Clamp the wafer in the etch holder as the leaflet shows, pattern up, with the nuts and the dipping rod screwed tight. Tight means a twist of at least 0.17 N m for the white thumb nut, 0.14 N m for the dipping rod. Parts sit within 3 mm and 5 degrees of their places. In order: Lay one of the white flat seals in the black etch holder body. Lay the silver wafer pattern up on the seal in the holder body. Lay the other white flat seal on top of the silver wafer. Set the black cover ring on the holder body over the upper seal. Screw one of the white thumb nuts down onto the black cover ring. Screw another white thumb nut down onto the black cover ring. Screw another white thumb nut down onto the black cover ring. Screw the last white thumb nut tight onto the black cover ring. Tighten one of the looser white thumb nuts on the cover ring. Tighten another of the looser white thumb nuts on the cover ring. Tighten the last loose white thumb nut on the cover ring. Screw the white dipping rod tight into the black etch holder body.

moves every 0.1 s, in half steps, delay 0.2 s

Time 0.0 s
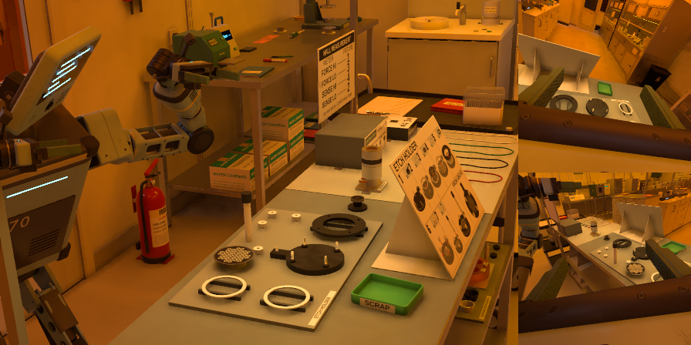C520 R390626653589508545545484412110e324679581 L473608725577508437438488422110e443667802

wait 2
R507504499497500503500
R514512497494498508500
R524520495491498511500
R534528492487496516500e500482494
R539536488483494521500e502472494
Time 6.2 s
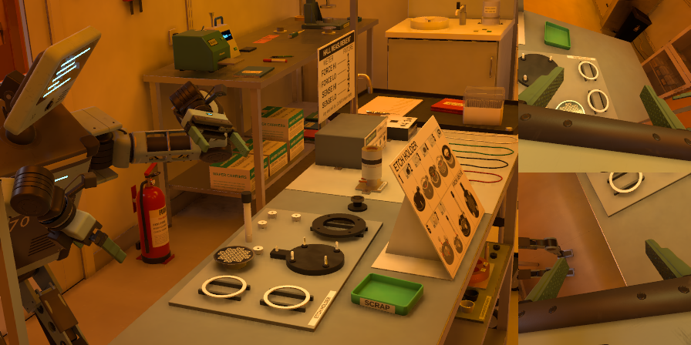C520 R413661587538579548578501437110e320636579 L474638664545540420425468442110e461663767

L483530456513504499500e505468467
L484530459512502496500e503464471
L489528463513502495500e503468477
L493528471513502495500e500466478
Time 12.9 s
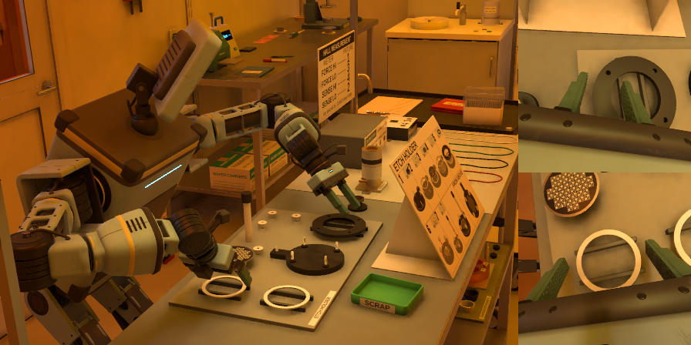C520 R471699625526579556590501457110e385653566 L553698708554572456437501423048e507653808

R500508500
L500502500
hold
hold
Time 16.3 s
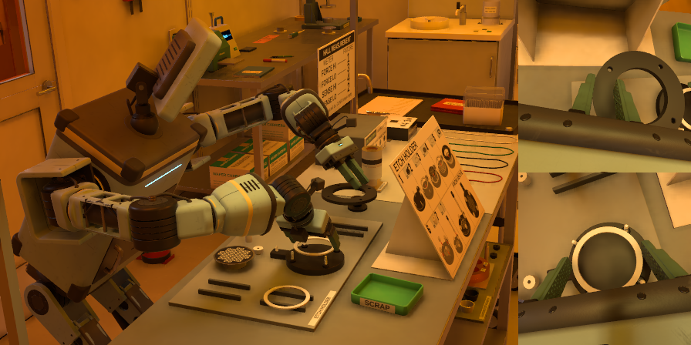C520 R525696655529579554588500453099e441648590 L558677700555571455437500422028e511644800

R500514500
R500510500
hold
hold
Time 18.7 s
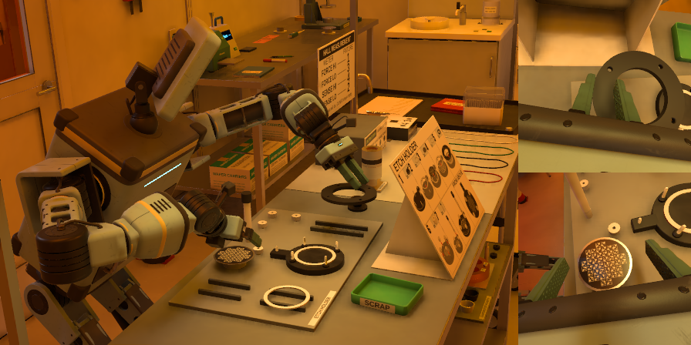C520 R476689655532565569591499459110e401651568 L558677700555571455437500422028e511644800

hold
hold
R506520511502500501500
R511540520e527508507
R509538515
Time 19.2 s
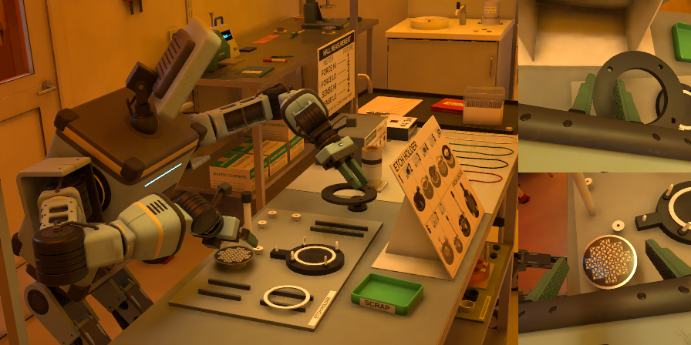C520 R475690655531564570591500459110e400652568 L558677700555571455437500422028e511644800

R502524505500498500500
R498516499
R498510499500500500500
R500506500 L500498500
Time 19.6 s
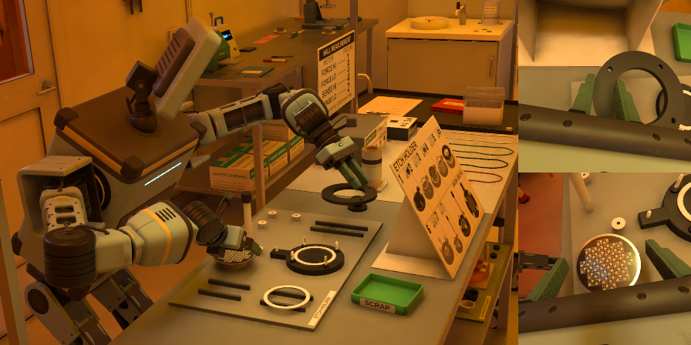C520 R477697658530564571592501460110e403654568 L558677700555571455437500422028e511643800

hold
hold
hold
R500500500500500500485
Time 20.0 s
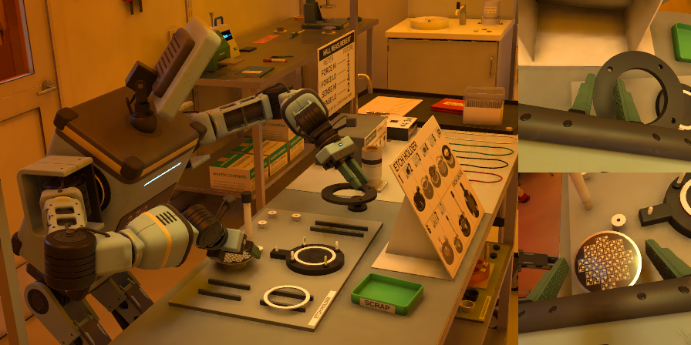C520 R477698658530564570592501460110e403654568 L558676700555571455437500422028e511643800

hold
hold
R500500500500500500497
R504488500
R512466498
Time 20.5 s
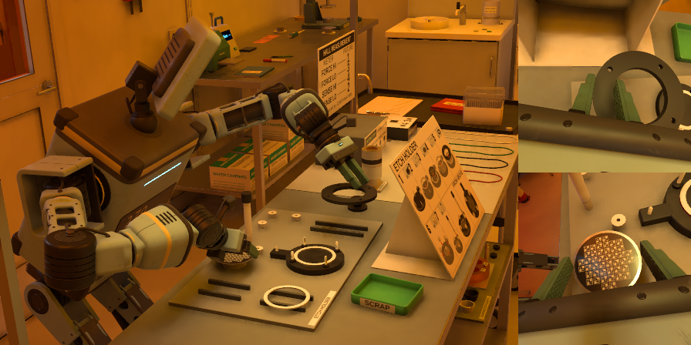C520 R477698658530564570592501460096e403654568 L558676700555571455437500422028e511643800

R539454494
R577456491
R607466488500502500500e574488526
R619480484e581492534
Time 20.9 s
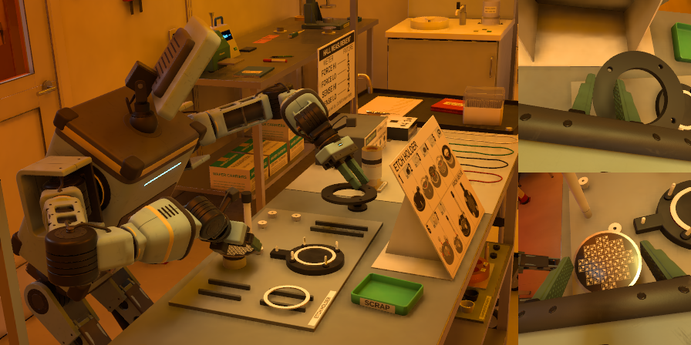C520 R483691657530564570592501460096e409652570 L558676700555571455437500422028e511643800

R622494483
R619506484499502497500
R603516486
R578518489
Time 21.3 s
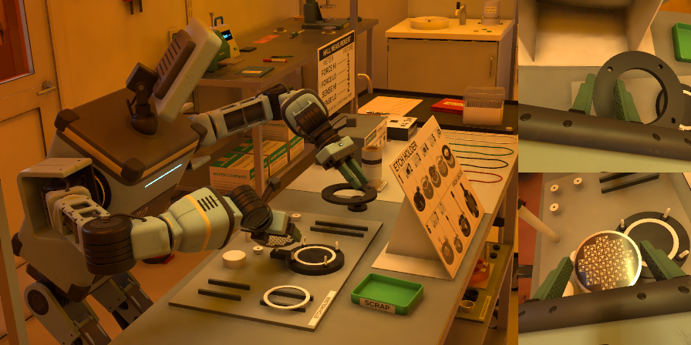C520 R505687654530564570591501460096e423652576 L558676700555571455437500422028e511644800

R548514494
R519508497
hold
hold
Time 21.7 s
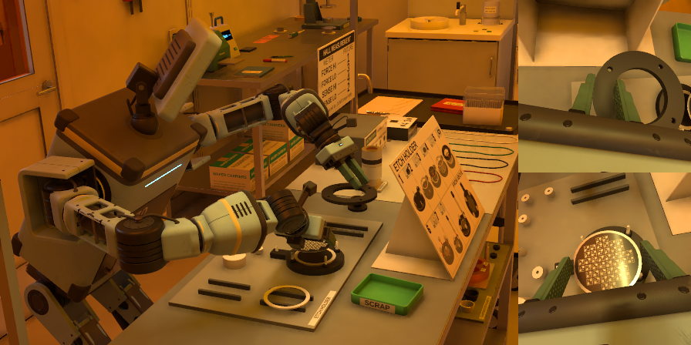C520 R523691652531564570591500459096e435656584 L558676700555571455437500422028e511644800

hold
R507504514
R511510526
R507524520
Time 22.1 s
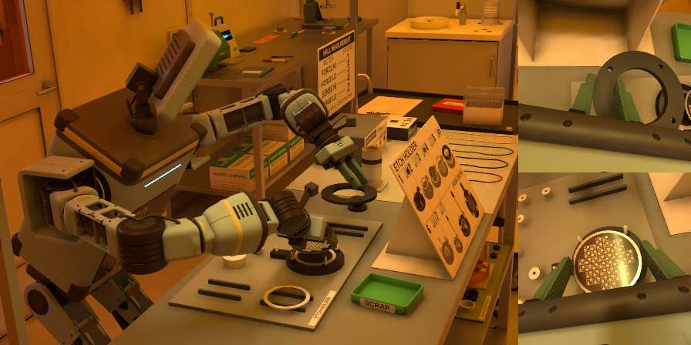C520 R523691652532564570591500459096e436656585 L558676700555571455437500422028e511644800

R502534505
R500532500
R500522500
R500514500
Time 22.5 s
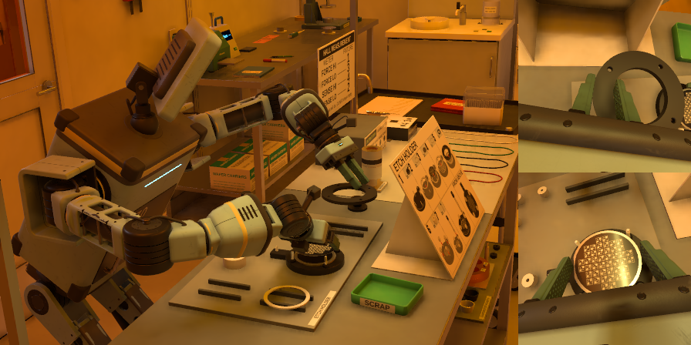C520 R525696655532565570591500459096e437658586 L558676700555571455437500422028e511644800

R500510500
hold
hold
R500500500
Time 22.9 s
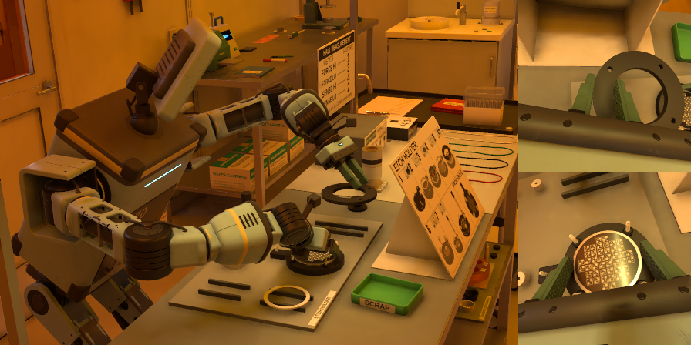C520 R525699655532564570591500459096e437660586 L558676700555571455437500422028e511644800

hold
R500500500500500500514
hold
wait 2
R500496500
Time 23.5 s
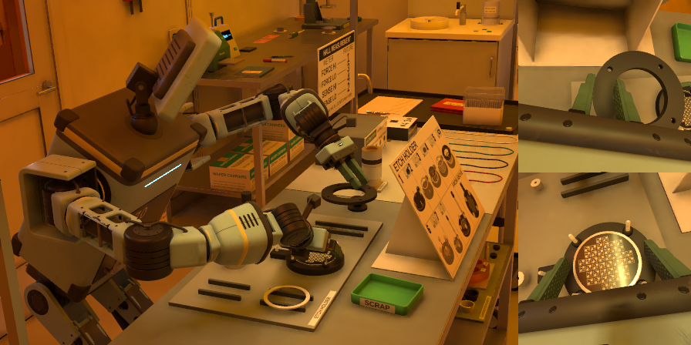C520 R525700655532564570591500459110e437660586 L558676700555571455437500422028e511644800

R498476499e502480501
R497458497500504500500
R499462487500522500500
R498480480499542502500
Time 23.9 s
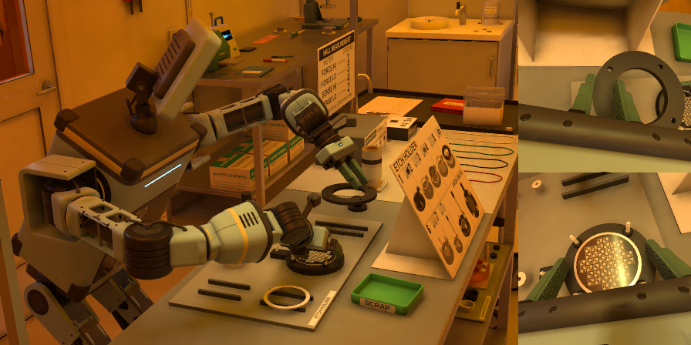C520 R525697655532564570591500459110e437659586 L558676700555571455437500422027e511644800

R497490475500550500500
R497496477500550500500e469426487 Le500502500
R496500479500546500500e477406503
R496500479500540500500e487408516
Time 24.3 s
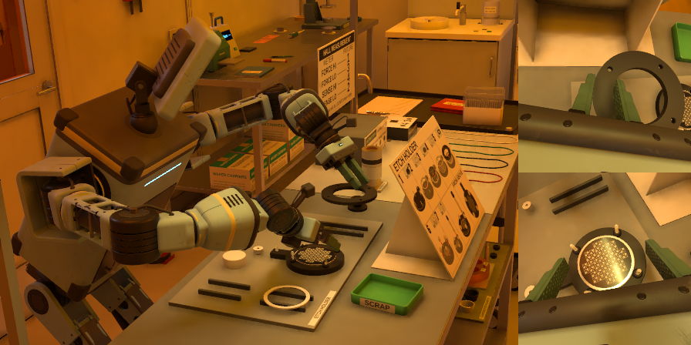C520 R524692651548565559577500436110e431649582 L558676700555571455437500422028e511643800

R493502480500534500500e491436516
R494500482500532500500e491470505
R494502482501534503500e492506492
R487500462502544501500e481542473
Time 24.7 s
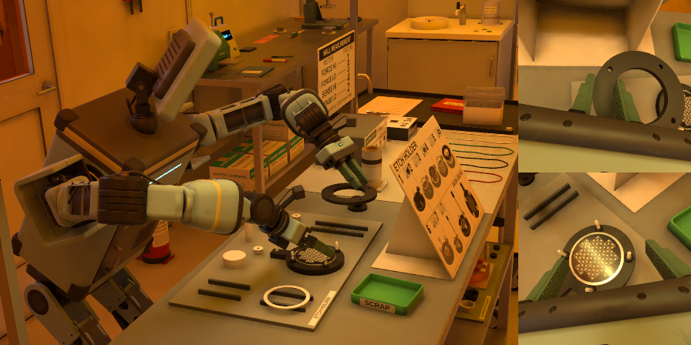C520 R523692646565564540552499415110e427631584 L558676700555571455437500422028e511644800

R474502437500558500500
R462498415501564498500
R453500405501564498500
R447502398500560500500e452510474
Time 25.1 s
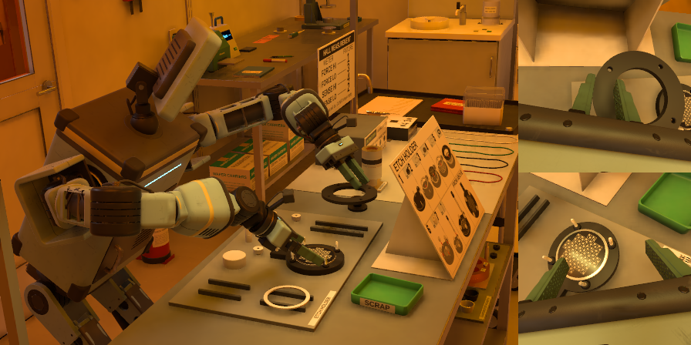C520 R519692636575565514518500402110e421638577 L558676700555571455437500422027e511644800

R443502397500554500500e449504477
R452502413500542500500e456502482
R463504437499528502500
R481504466499514502500
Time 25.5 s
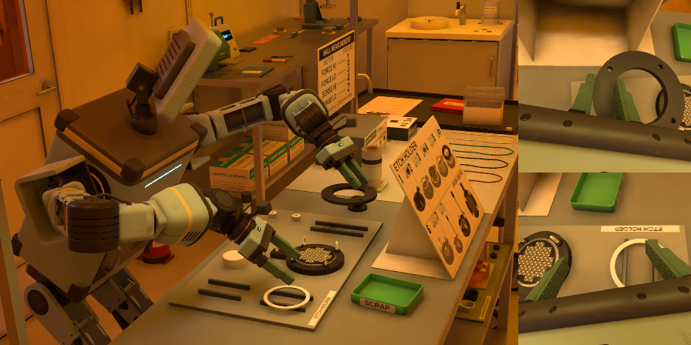C520 R508692617575564485480501402110e413640573 L558677700555571455437500422027e511644800

R494502489
hold
hold
R510520496
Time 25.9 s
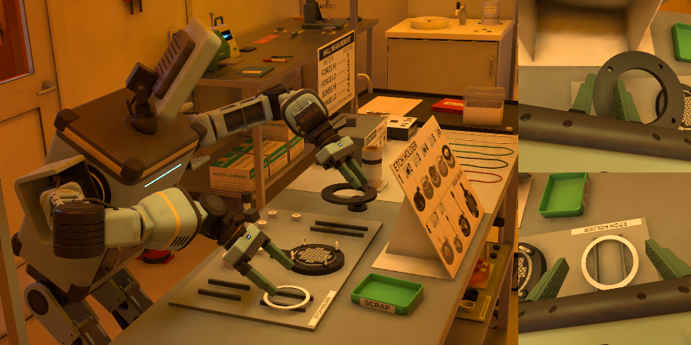C520 R503693608572564475467500406110e408641571 L558676700555571455437500422027e511644800

R518538492
R513540495
R504528500
R500518500e506500502
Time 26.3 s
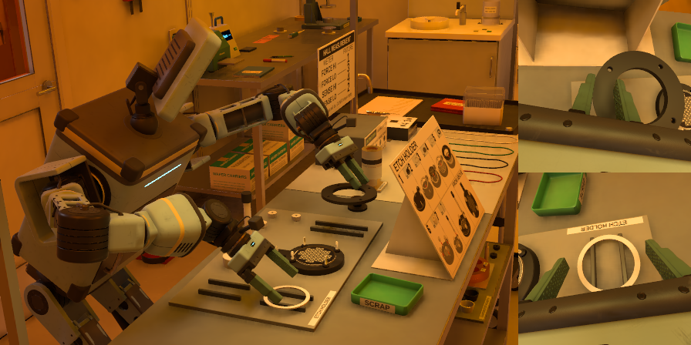C520 R506699607572565475467500406110e410645571 L559677700555571455437500422027e511644800

R500512500e504498502
R500504500
hold
hold
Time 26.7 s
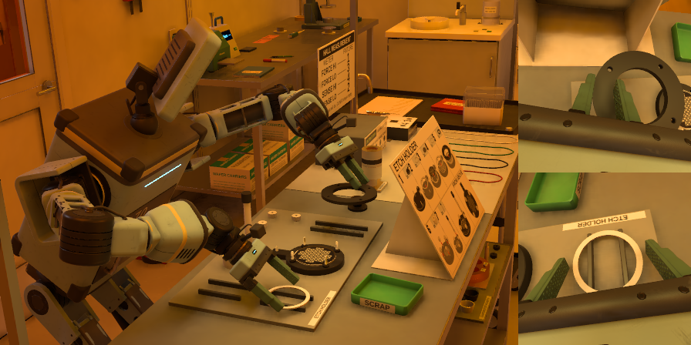C520 R506702607572564475467500406110e411645572 L558676700555571455437500422027e511644800

hold
R500500500500500500487
hold
hold
hold
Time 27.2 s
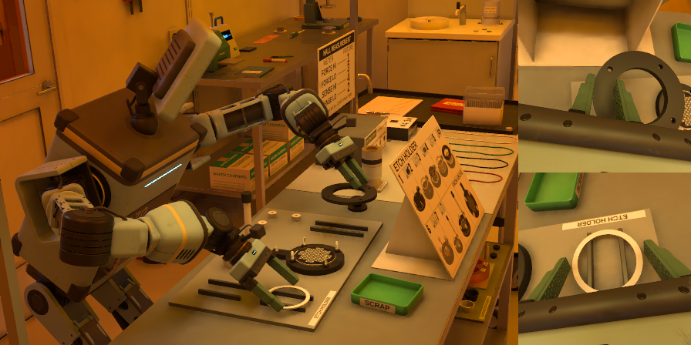C520 R506702607572564475467500406099e411645571 L558676700555571455437500422027e511644800

R500498500
R500480504
R504460512
R514454540500502500500
R525460571e564466535
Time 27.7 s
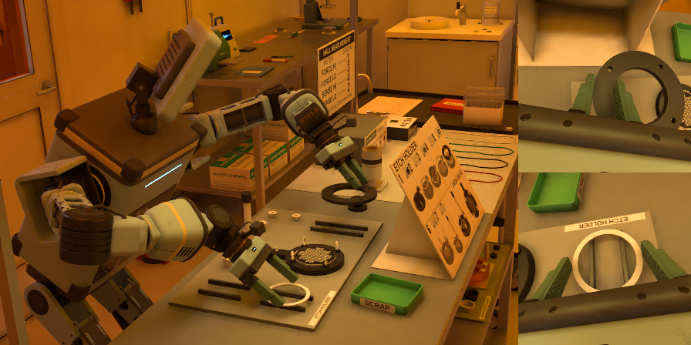C520 R506697608572564475467500406099e411643572 L558676700555571455437500422027e511644800

R532468591e582468549
R533474598498502499500e589476558
R533484602e590486565
R533490602500502500500e587490573
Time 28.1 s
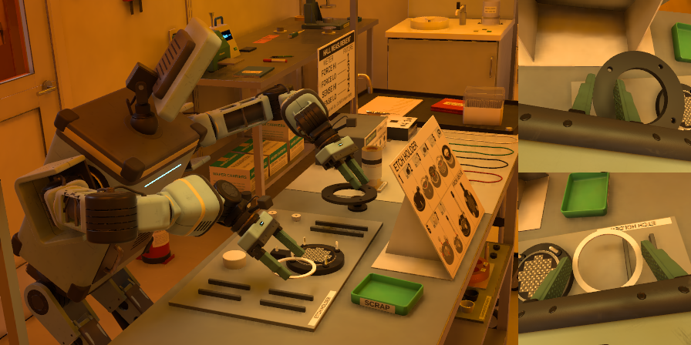C520 R512691624572564474466500406099e422638578 L558677700555571455437500422027e511644800

R533502598e578494573
R532506591500502500500e571502575
R523510570e553506561
R514512549e533508540
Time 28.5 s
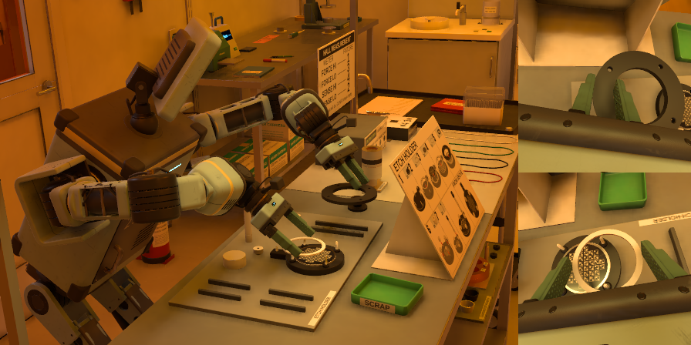C520 R520689648571564472464500407099e445636598 L558676700555571455437500422027e511644800

R507506525501500498500e517504522
hold
hold
hold
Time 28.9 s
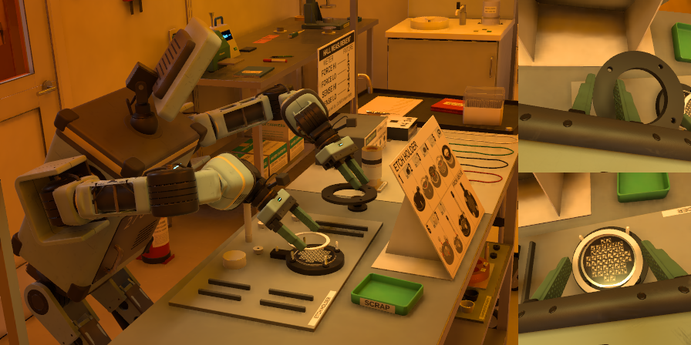C520 R522691655571564472464500407099e449637603 L558677700555571455437500422027e511644800

R500500500
hold
R507502499
R520504493501498503500
R520514493
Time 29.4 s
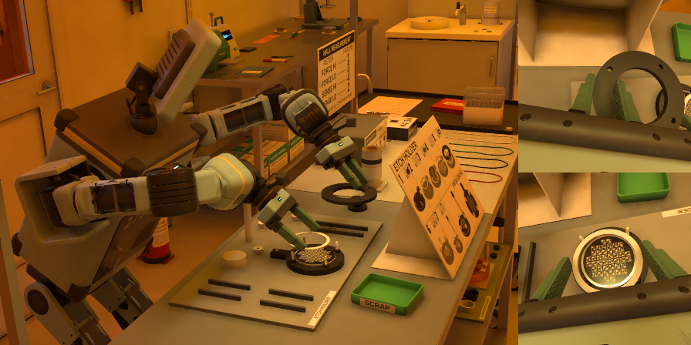C520 R522691654572564472464500407099e449637603 L558676700555571455437500422027e511644800

R510528496
R503534499
R500528500
R499518502
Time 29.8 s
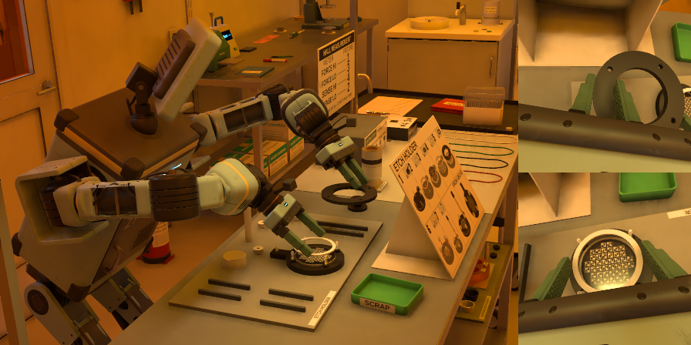C520 R525696653571565473465500406099e450641603 L558676700555571455437500422027e511644800

R499512502
R500506500
hold
hold
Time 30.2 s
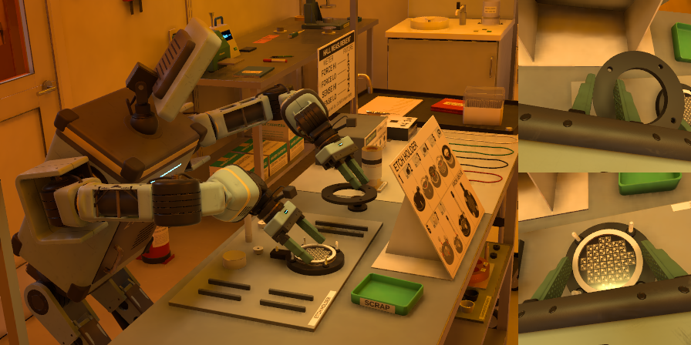C520 R525699653571565473465500406099e451643603 L558676700555571455437500422027e511644800

R500500500500500500511
hold
hold
hold
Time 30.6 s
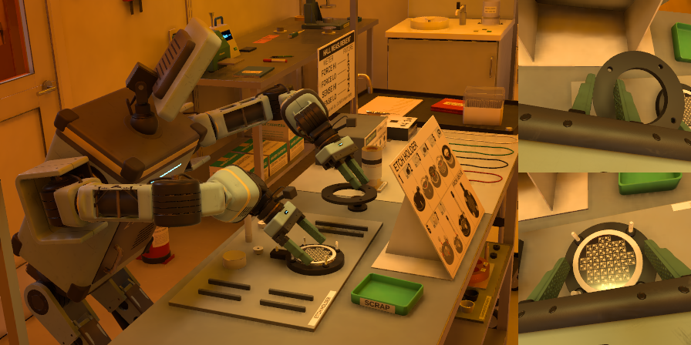C520 R525699653571565473465500406110e451643603 L558676700555571455437500422027e511644800

R500496500
R498476499e496480500
R492456499498498504500e490466498
R462456493488484519500e475454483
R429468484477466536500e457446467 L496500498
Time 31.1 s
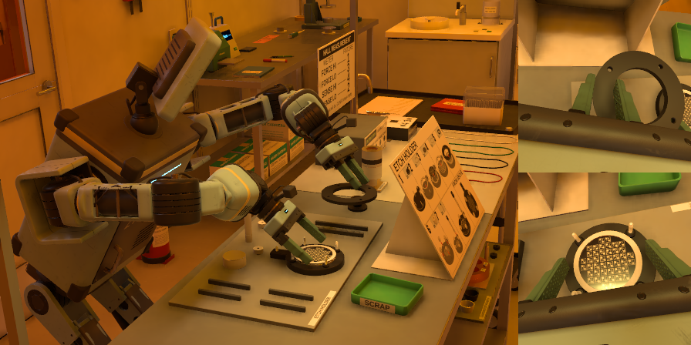C520 R525696653571565473465500406110e450639603 L558676700555571455437500422027e511644800

R401476477471450549500e442444457 L482506486
R383484474470440557460e435450454 L465516470
R375488472474434558460 L444526453
R375488472478430558460 L429530441
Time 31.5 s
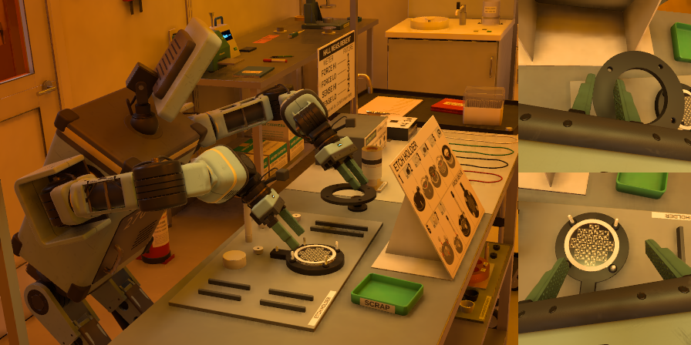C520 R511689650560577478489480403110e442630597 L557677699555571455437500422027e511644799

R373488472483426556460 L422534433e522496436
R373486473489422552461 L422534433e522496427
R374484474495422550500 L423534436
R383484475501426546500 L428532438
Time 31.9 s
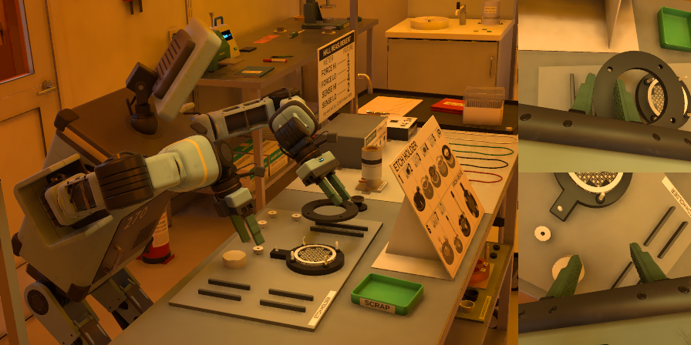C520 R484686645533594488549472417062e427624586 L543683687555571455437500422028e515644789

R406488481504440536500 L443526450
R434492486505458526500 L462518467e506500453
R466496493503478514500 L480508485
hold
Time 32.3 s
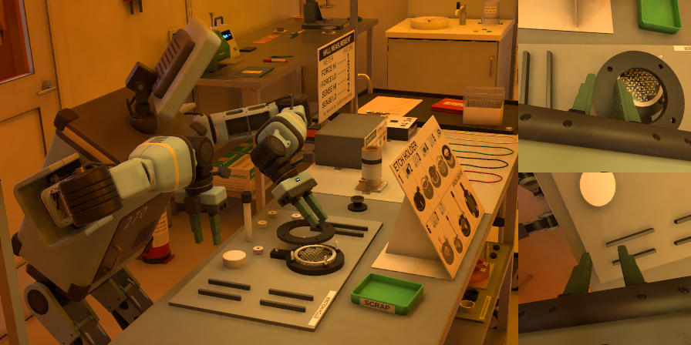C520 R460683639506600498590493456038e413627577 L528690674555571456437500422028e519646772

hold
hold
L516502487500502500500
L533504472502502501500
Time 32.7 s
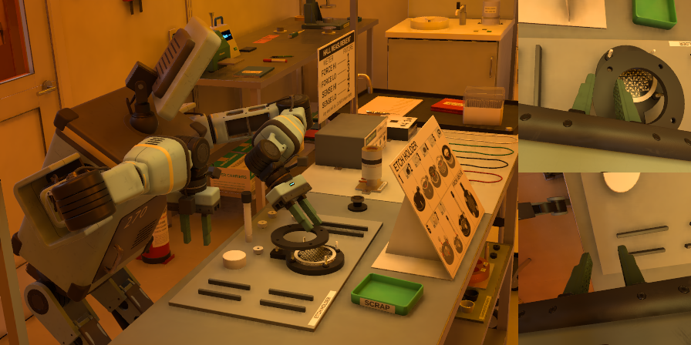C520 R456682639501600500594499465038e411628576 L525691672555571455437500422027e519645769

R500500500 L539506468
L536506471
L522504483500502500500
L507504494
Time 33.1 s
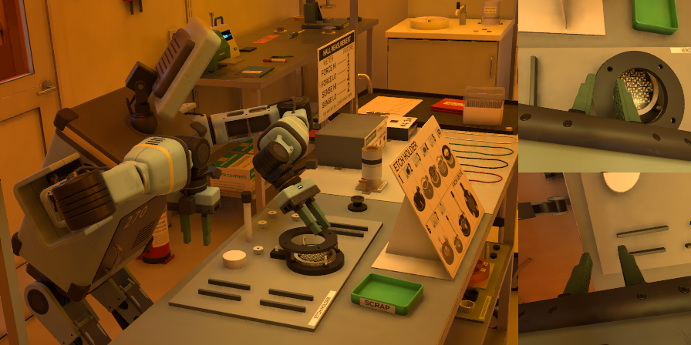C520 R456682639500600500594500465038e411628576 L532693666554572456436501423027e520647765

L498508499
L498510499
L500508500e500498500
L500510500e500498500
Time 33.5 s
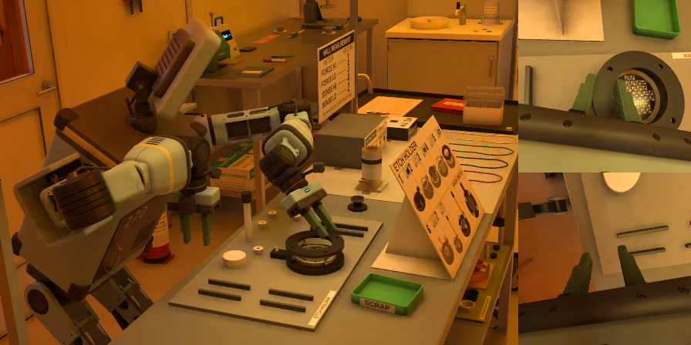C520 R456682639500600500594500465038e411628576 L534694665554572455436501423027e520648765

L500518500
L500526500
L500520500
hold
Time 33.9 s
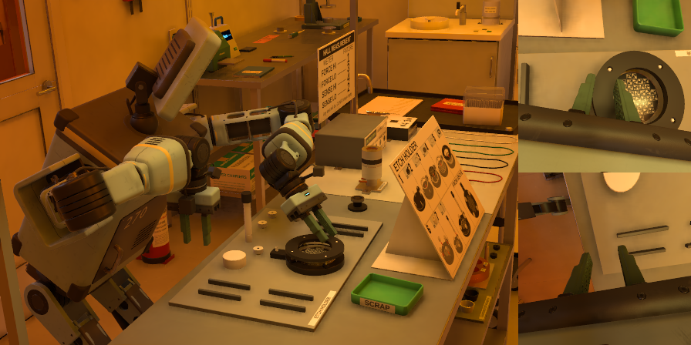C520 R456682639500600500594500465038e411628576 L534697665554572455436501423027e520649764

hold
L500502500500500500517
hold
hold
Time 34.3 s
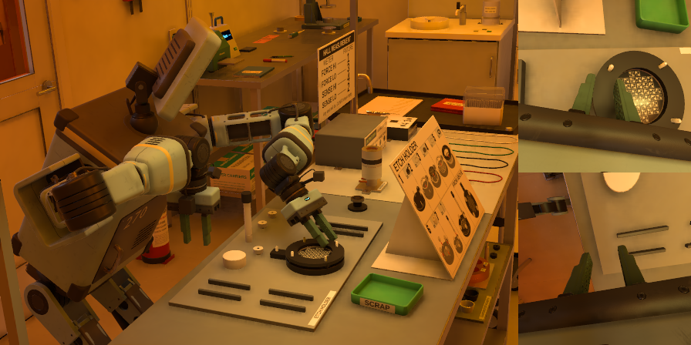C520 R456682639500600500594500465038e411628576 L534699665554571455436501423032e520650764

hold
L499486502
L500462504
L499454528511500511500e497476518
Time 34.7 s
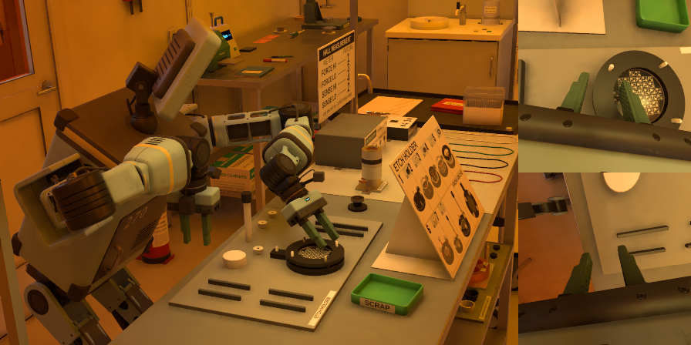C520 R456682639500600500594500465038e411628576 L534698665554571455436501423045e520649765

L499464566528500531500e497480533
Re500500500 L492476594538502544500e492478544
L477482607542506545500e491476548
L459490611538510539493e489480552
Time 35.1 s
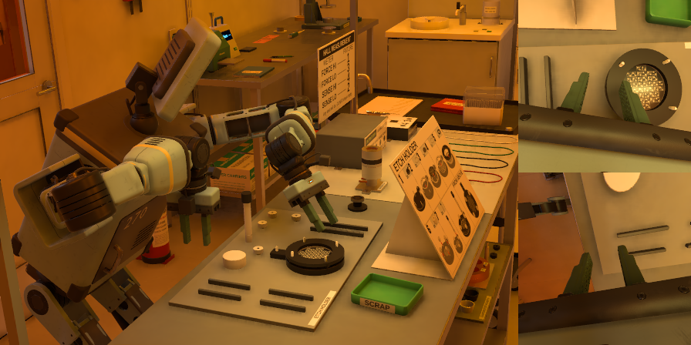C520 R456682639500600500594500465038e411628576 L533691675542584466436501424045e520646769

L440498609532514533500
L421506602527522524500
L406518591525532519500
L398526570522540515500
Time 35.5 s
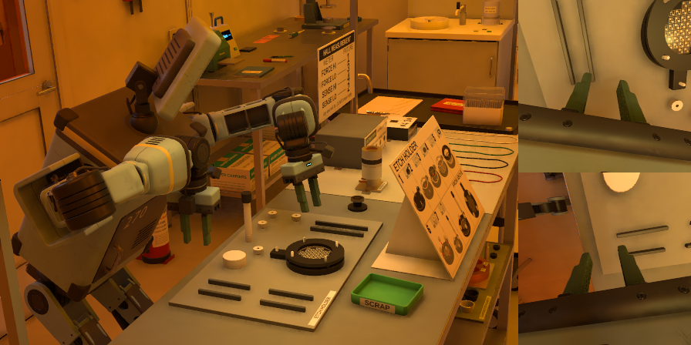C520 R456682639500600500594500465038e411628576 L520689700513598488427502432038e516642784

L392534546516542513500e497506507
L402536527511538509500e502500496
L424530516508530508500e504506484
R500500500 L451520508507518505500
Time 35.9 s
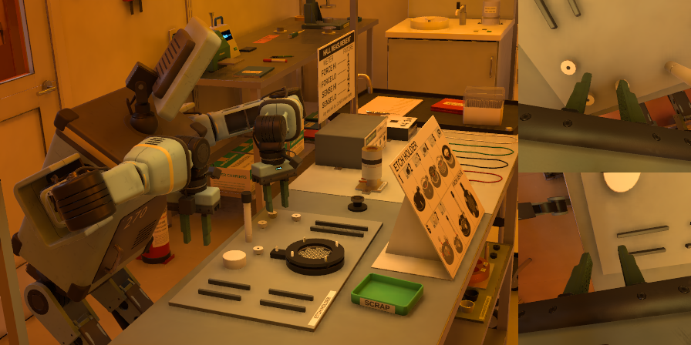C520 R456682639500600500594500465038e411628576 L501695711503600497411501454038e515644788

L480510502503508503500
L496502500
hold
hold
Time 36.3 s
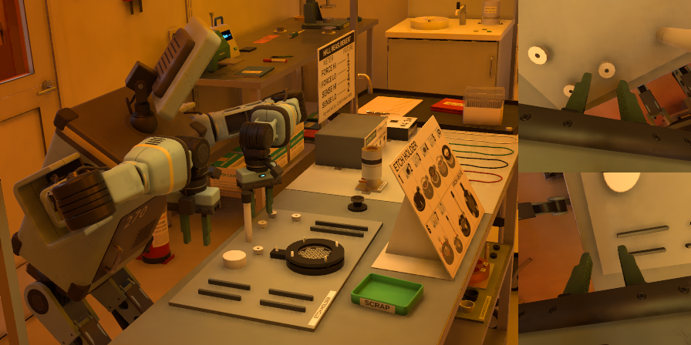C520 R456682639500600500594500465038e411628576 L492698712500600500407500464038e516645786

L502508490
L506516481
L504526484
L502530494
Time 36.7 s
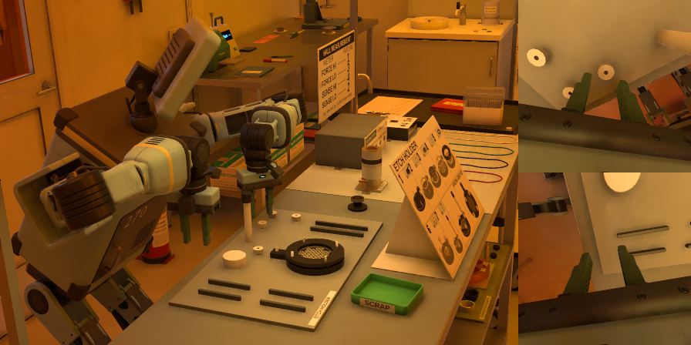C520 R456682639500600500594500465038e411628576 L493699710500600500407500464038e517646784

L500524500
L499514502
L500508500
hold
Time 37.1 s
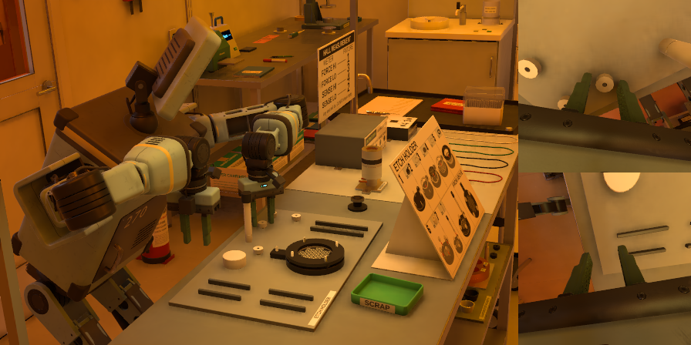C520 R456682639500600500594500465038e411628576 L493705710500600500407500464038e518648783

hold
hold
L500500500500500500482
hold
hold
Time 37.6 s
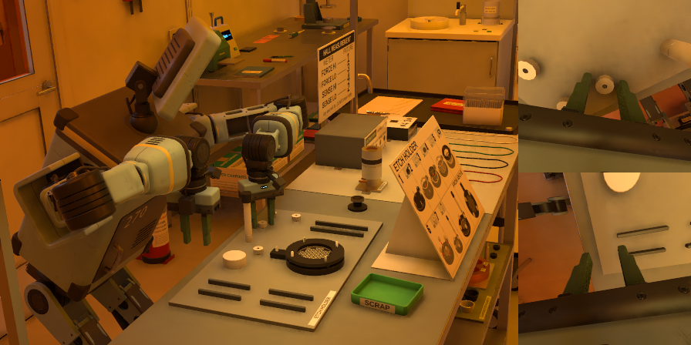C520 R456682639500600500594500465038e411628576 L493705710500600500407500464036e518649783

hold
L499486502
L497464501500498500494
L501440498500480500500e494460500
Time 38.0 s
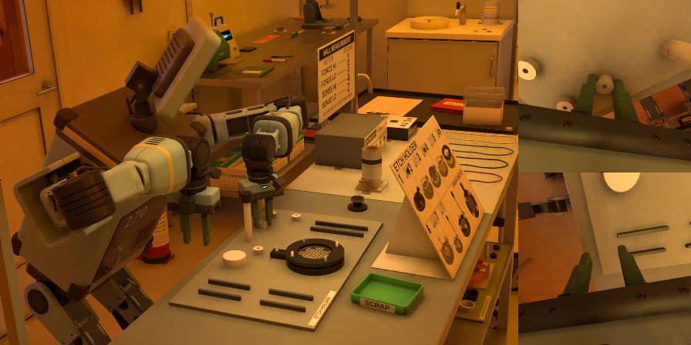C520 R456682639500600500594500465038e411628576 L493705710500600500407500464024e517648783

L504418495500450500500
L517420479500426500500
L539444447500416500500
L560474423501416503500
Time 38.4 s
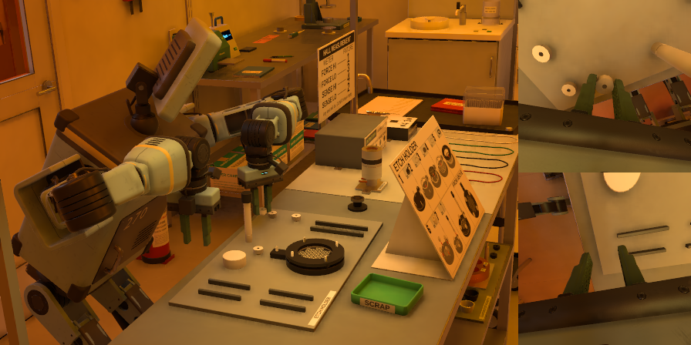C520 R456682639500600500594500465038e411629576 L494690709500600500419500442024e516639782

L570492410500418500500e506480429
L567500406498420499500e502484421
L560500401498418499500e499488413
L540502398500418500500
